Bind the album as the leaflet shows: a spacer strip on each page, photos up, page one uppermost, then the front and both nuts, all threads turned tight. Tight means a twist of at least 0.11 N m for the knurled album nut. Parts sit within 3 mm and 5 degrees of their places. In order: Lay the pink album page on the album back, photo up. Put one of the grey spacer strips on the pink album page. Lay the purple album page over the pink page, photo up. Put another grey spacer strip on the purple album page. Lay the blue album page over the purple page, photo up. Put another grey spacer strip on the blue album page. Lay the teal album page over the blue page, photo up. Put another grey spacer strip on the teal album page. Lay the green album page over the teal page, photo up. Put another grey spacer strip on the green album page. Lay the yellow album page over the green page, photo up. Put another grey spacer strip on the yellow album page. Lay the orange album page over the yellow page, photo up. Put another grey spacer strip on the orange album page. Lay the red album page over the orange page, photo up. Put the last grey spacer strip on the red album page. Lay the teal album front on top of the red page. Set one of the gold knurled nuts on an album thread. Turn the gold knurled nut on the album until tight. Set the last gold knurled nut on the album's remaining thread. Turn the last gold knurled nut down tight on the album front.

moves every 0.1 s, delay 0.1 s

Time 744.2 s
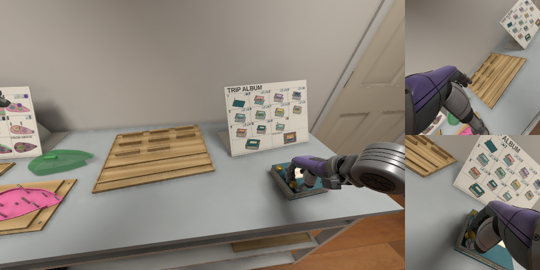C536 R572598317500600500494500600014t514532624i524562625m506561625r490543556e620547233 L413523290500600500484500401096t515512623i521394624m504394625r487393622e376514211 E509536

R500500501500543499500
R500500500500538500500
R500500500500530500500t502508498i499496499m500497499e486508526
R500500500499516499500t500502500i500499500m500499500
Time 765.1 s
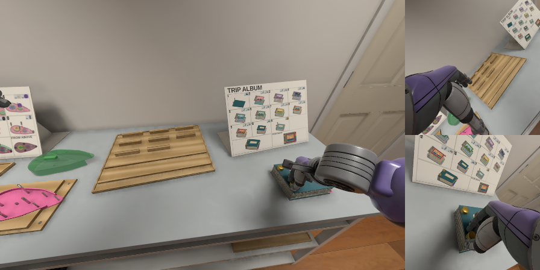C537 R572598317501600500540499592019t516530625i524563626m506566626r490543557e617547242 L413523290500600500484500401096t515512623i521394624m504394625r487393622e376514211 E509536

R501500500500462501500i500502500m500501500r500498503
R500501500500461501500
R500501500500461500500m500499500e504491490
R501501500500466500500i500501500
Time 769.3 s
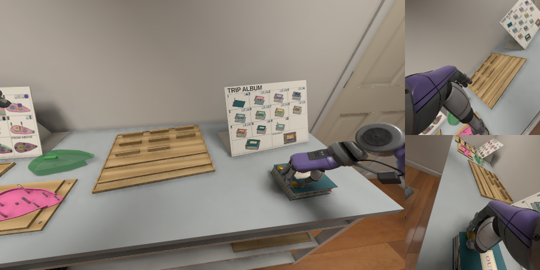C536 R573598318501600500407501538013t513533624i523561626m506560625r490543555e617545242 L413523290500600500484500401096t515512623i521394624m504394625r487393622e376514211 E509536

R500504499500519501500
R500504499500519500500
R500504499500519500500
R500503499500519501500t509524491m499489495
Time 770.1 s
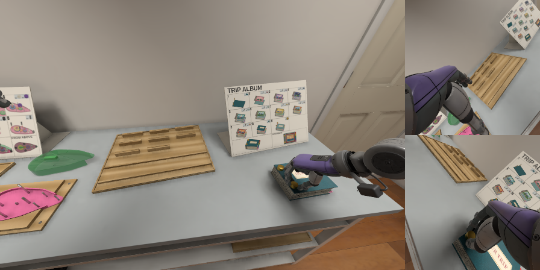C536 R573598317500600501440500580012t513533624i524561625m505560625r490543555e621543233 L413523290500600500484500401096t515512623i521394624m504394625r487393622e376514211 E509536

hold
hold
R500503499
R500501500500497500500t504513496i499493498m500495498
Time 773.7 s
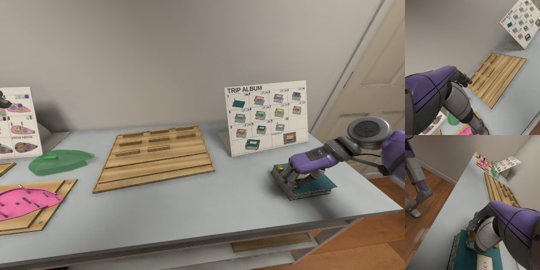C536 R573599318500600500400500508012t515534623i524561625m505562624r490542556e614547249 L413523290500600500484500401096t515512623i521394624m504394625r487393622e376514212 E509536

R500504500500513500500
R500504500500517500500
R500503500500519500500
R500503500500520501500
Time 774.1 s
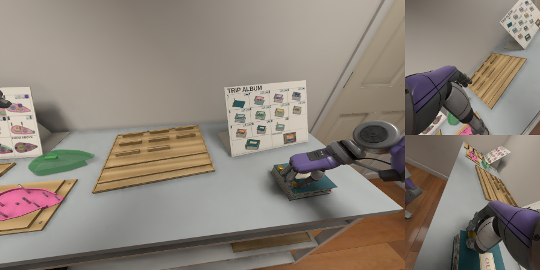C536 R573599317501600500404501527012t514534623i525561625m505562624r489543556e616547245 L413523290500600500484500401096t515512623i521394624m504394625r487393622e376514212 E509536

R501504500500520501500
R501504500500519500500
R500503500500519500500
R501503500500520500500t505520492i497488496
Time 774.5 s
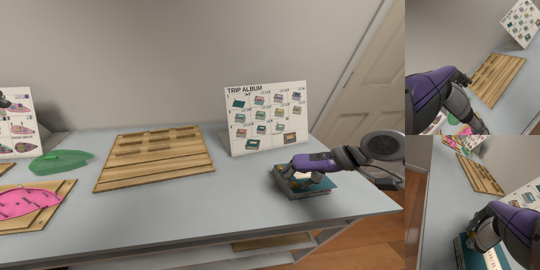C536 R573599317500600500415500553012t514534623i525561625m505562624r489543556e619546239 L413523290500600500484500401096t515512623i521394624m504394625r487393622e376514212 E509536

R501504500500520500500
R501504500500519500500
R501503499500519500500
R501503500500515500500
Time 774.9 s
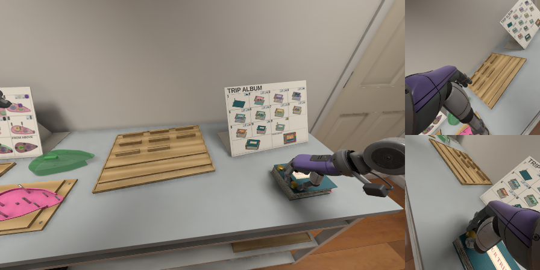C536 R573599317500600500434500575012t515534623i524561625m505562624r489543556e620545234 L413523290500600500484500401096t515512623i521394624m504394625r487393622e376514212 E509536

hold
R501503500500502500500
hold
hold
R501501500500495500500t502510497i498493498m500495498
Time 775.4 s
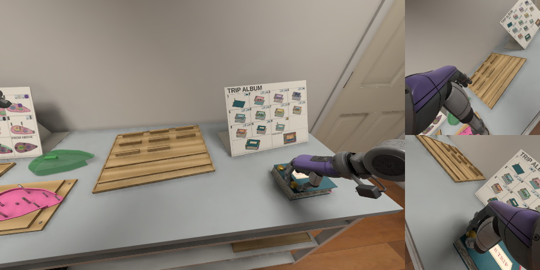C536 R573599317500600500441500581012t515534623i524561625m505562624r489543556e621544232 L413523290500600500484500401096t515512623i521394624m504394625r487393622e376514211 E509536

R501502500500489500500t501500500i500499500m500499500
R501502500500487500500t499499500i500501500m500501500
R501500500499488500500t499499500i500501500m500502500
R500499500499490500500t498498500i500502500m500502500
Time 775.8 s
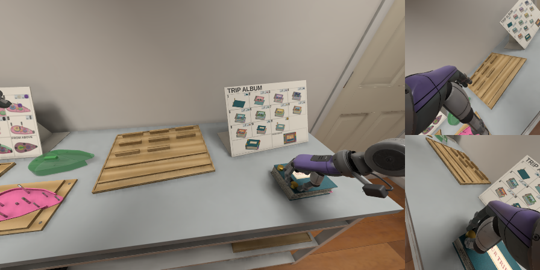C536 R573599317500600501431499573015t517533623i525563626m505563625r489543556e620545233 L413523290500600500484500401096t515512623i521394624m504394625r487393622e376514211 E509536

R500498500500492500500t499497500i500502500m500503500
R500498500t499497500i500503500m500503500
hold
R500499500m501500500r500499502
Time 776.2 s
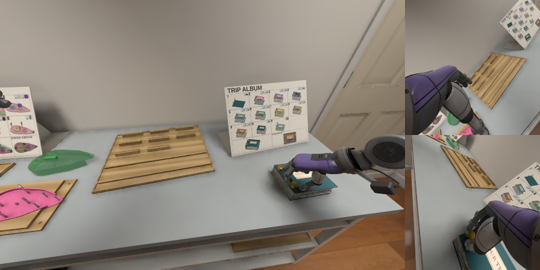C537 R573598317500600500423500564021t515530623i525566626m505566625r489543556e620545235 L413523290500600500484500401096t515512623i521394624m504394625r487393622e376514211 E509536

Rt500498500r501498506
Ri499501499m501500500r501498508
R500500500500497500500t500498501i499500500r500498506
R500501501500480499500r500499504
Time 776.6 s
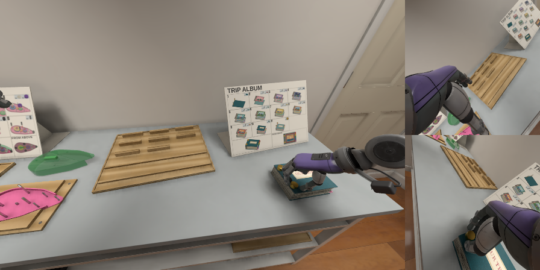C536 R573598317500600500423500564024t515528623i524567625m506567625r490541562e620545235 L413523290500600500484500401096t515512623i521394624m504394625r487393622e376514211 E509536

R501502501500464499500t500501501i500497500m500498501r500500503
R501502501500458500500t500503499m500498500
R500501501500462500500t501510498i499494499m500495499r500501499e486504531
R500500500500478500500t501516496i499491498m499492497r500500497
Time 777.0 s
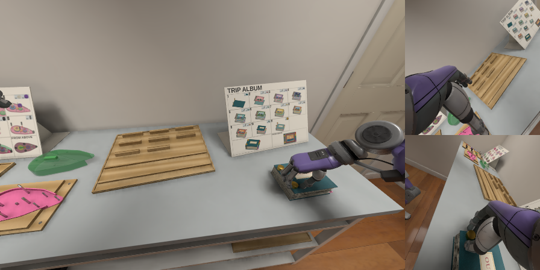C537 R573598317500600500402500519021t515529624i524565626m506565625r490540566e616548243 L413523290500600500484500401096t515512623i521394624m504394625r487393622e376514211 E509536

Rt502521493i498489496m499490496r500500497
Ri499489496r500500497
Rt501516495m500491497r500500497
R499499501t501512496i499492498m500493498
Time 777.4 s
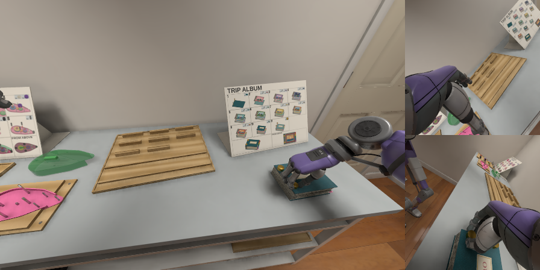C536 R574599317500600500400500506013t515534623i524562625m506563624r490541562e614548248 L413523290500600500484500401096t515512623i521394624m504394625r487393622e376514211 E509536

Rr500500497
hold
Rr500501497
hold
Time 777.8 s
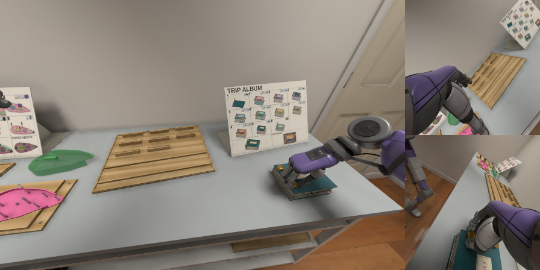C537 R573599318500600500400500507013t515534623i524562625m506562625r490541559e614548248 L413523290500600500484500401096t515512623i521394624m504394625r487393622e376514211 E509536

hold
R500502500r500501499
R500504499
R500505499
R500506500499501500500t501515495i498492498m500493497r500501499
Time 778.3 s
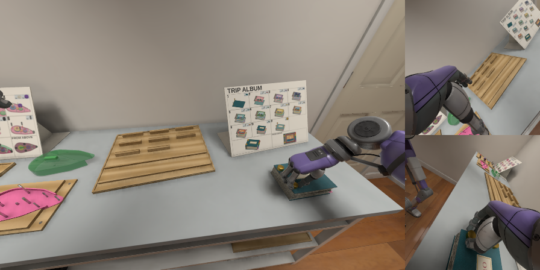C536 R573599318500600501400500507013t515534623i524562625m506562625r490542556e614548248 L413523290500600500484500401096t515512623i521394624m504394625r487393622e376515211 E509536

Rt502518494i498491497m500491496
R500504500499503500500t502520493i498489497
R500504499499510500500i498489496m500491496
R500504499500516500500
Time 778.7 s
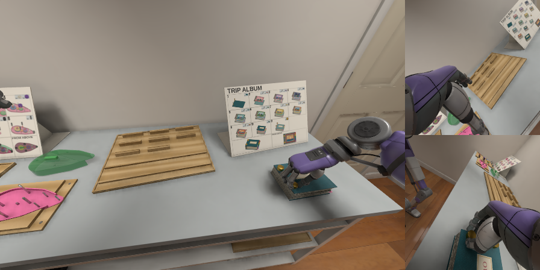C536 R573599318500600500400500509013t515534623i524562625m506562625r490543556e614549248 L413523290500600500484500401096t515512623i521394624m504394625r487393622e376515212 E509536

R501504499500519500500
R501504500500519500500
R501504500500519500500
R501504500500520500500t506520493m500490496
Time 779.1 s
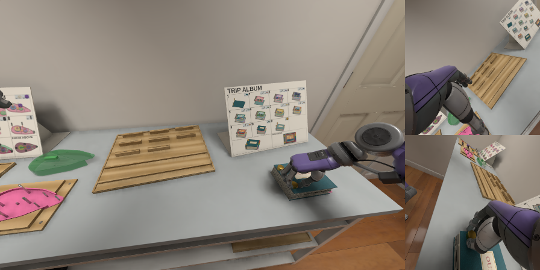C536 R573599318500600500406500534012t513534623i524561625m506562625r490543555e617548242 L413523290500600500484500401096t515512623i521394624m504394625r487393622e376515212 E509536

R501504500500520500500
R501503500500520500500
R501504499500519500500
R501504499500519501500
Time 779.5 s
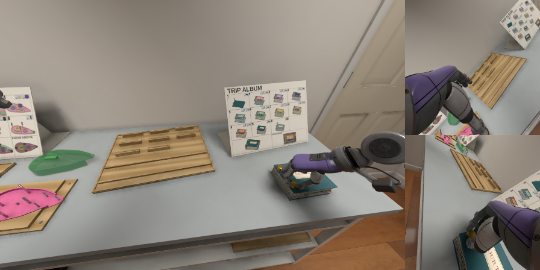C536 R573599317501600500419501559012t514534623i524562625m506562625r490543555e619546237 L413523290500600500484500401096t515512623i521394624m504394625r487393622e376515212 E509536

R501504499500519501500
R501504500500518500500
R501504500500512500500
hold
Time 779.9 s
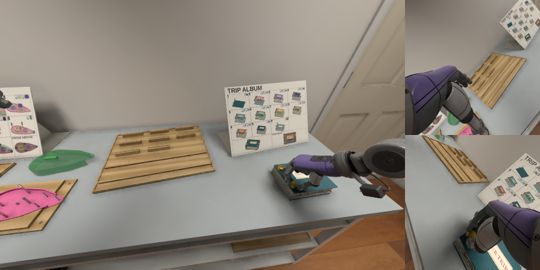C536 R573599317500600500438500578012t513535623i524562625m506562625r490543555e621545233 L413523290500600500484500401096t515512623i521394624m504394625r487393622e376515212 E509536

Rt507520492
hold
R500501500500499500500t506515495i498492498m500492497
R501502500499495500500t501505499i499497499m500497499
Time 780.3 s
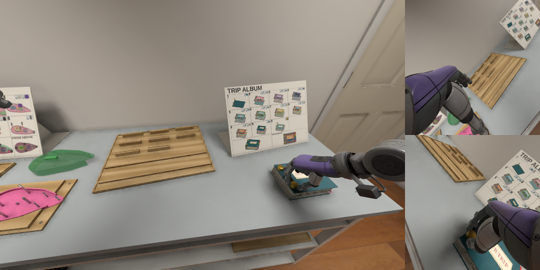C536 R573599317500600501441500581012t514535623i525561625m506562625r490543555e621545232 L413523290500600500484500401096t515512623i521394624m504394625r487393622e376515211 E509536

R501503500499491500500t499499500i500501500m500501500
R501502500500488500500t498499500i500501500
R501501500500487500500t498498500i500502500m500502500
R501499500500489500500t498498500i500502500m500503500
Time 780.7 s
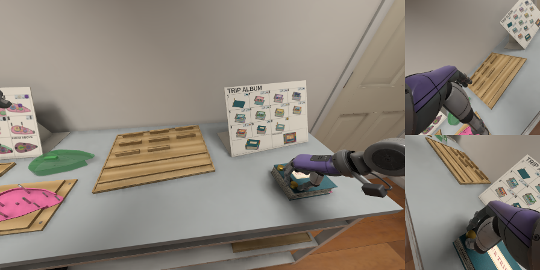C536 R573599317500600500431500573015t515533623i525563625m506563625r490543555e620546234 L413523290500600500484500401096t515512623i521394624m504394625r487393622e376515211 E509536

R501498500500493500500t498497500i500503500m500503500
R500498500500496500500t499497500m500503500
Rt500498500m500501500
Rt501498500r500498504
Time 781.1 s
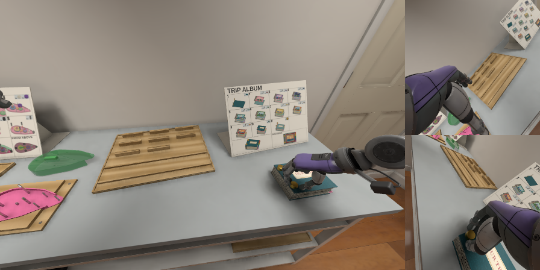C537 R573598317500600500423500564022t513530624i525567625m506567625r490543555e620546235 L413523290500600500484500401096t515512623i521394624m504394625r487393622e376514211 E509536

Rt501498501i499500500r500497506
R500500500500497500500t501498501m500499500r500498508
R500501500499481500500t501499501
R500502501499464500500t501502500i500497500m500498500r500500505
